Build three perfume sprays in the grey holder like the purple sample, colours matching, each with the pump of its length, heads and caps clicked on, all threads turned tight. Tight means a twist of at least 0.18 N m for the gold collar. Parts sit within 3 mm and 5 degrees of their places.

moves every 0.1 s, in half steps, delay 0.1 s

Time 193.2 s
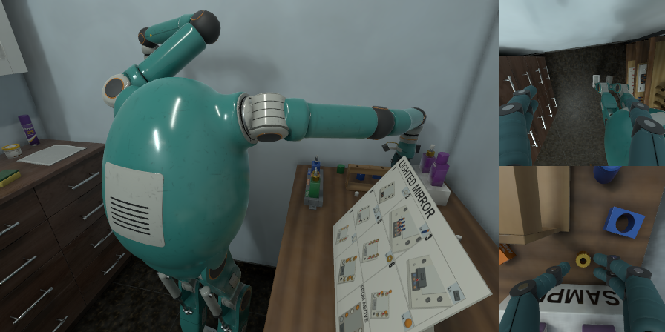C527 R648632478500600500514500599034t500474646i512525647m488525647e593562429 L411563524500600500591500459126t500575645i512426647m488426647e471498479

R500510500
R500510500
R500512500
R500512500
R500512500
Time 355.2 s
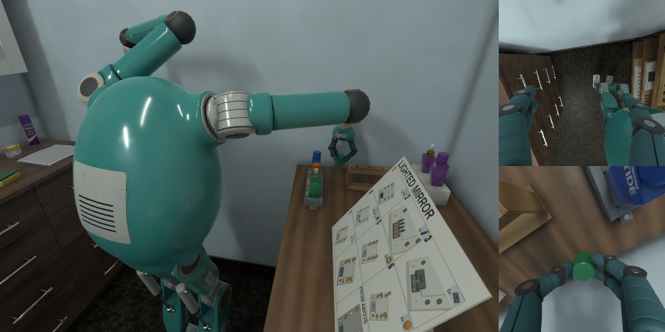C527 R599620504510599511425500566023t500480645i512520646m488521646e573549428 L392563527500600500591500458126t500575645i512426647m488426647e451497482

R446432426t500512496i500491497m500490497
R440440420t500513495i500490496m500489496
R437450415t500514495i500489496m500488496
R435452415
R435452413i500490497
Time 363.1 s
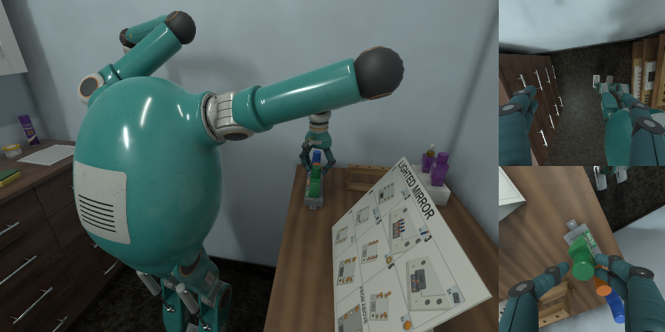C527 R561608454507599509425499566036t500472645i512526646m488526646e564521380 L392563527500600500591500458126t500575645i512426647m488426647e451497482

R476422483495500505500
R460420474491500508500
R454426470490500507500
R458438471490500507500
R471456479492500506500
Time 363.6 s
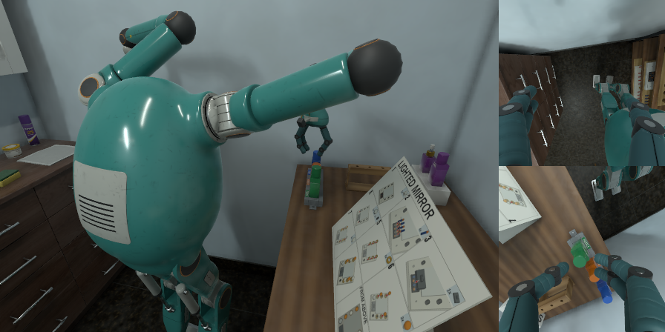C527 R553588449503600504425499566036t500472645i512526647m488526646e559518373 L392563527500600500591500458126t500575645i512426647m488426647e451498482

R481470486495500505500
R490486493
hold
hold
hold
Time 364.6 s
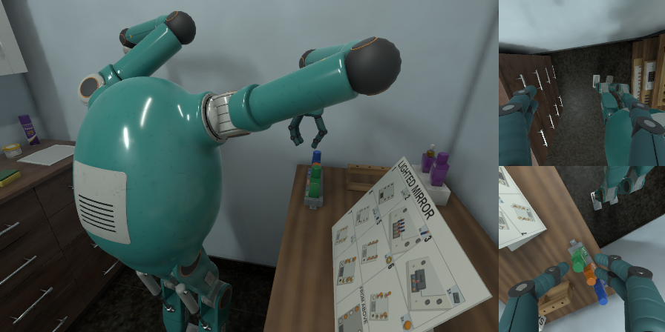C527 R548580446500600500425500566036t500472645i512526647m488526646e557517371 L392563527500600500591500458126t500575645i512426647m488426647e451498482

hold
hold
hold
hold
hold
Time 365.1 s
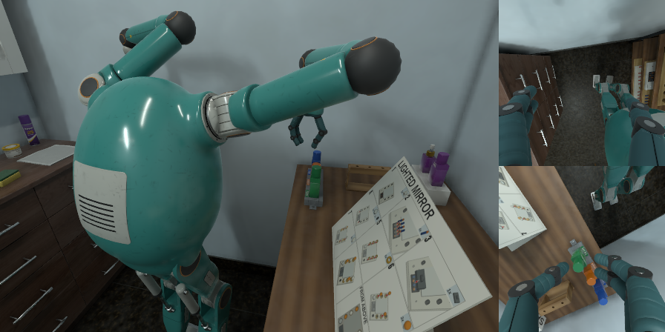C527 R548580446500600500425500566036t500472645i512526647m488526646e557517371 L392563527500600500591500458126t500575645i512426647m488426647e451498482

done
